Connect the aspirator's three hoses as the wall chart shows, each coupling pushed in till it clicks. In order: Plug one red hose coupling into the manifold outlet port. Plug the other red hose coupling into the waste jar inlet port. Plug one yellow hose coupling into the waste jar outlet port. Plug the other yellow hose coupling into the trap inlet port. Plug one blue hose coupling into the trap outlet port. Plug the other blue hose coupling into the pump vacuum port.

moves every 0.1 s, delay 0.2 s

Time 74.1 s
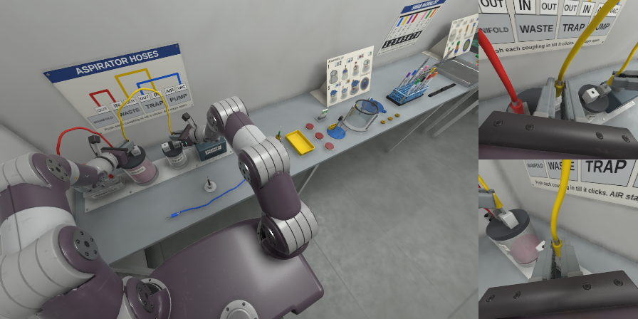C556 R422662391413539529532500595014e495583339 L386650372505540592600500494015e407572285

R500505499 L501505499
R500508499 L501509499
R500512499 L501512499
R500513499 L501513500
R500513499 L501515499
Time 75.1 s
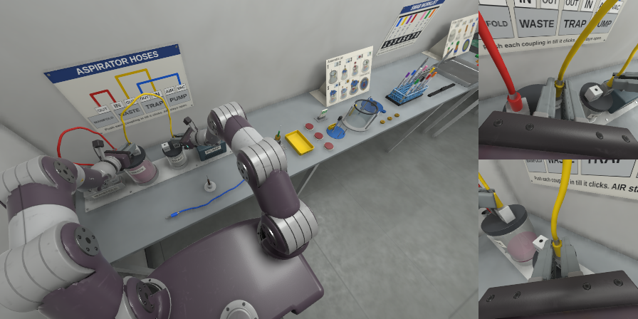C556 R422667392412537529531500595014e493589341 L385655374505537593600500494015e405578288

R500515499
hold
hold
hold
hold
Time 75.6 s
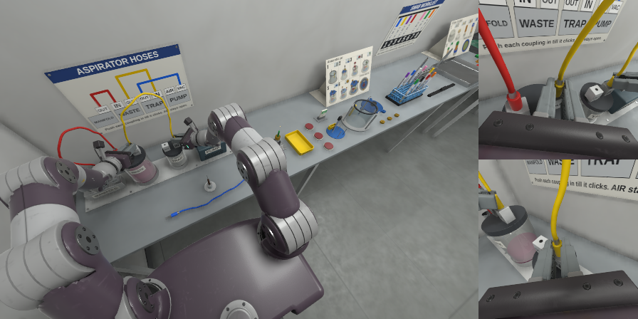C556 R421667393412536530531499595014e493590342 L385655374505536593600501494015e405579289

R500508499 L501508499
R501502498 L501502499
R501501498 L501501499
R501501498499500498510 L501501498498500500510
hold
hold
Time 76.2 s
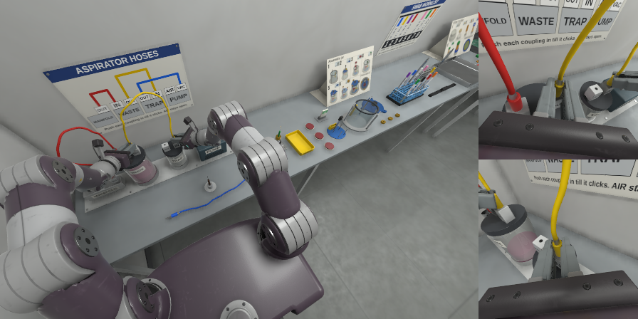C556 R423667391412538529532500595014e494588340 L386654373506539592600500494015e406576286

L501498499
L502498498
R504498498 L501498495
R508497497 L501497492
R514495495500500499500 L501495486
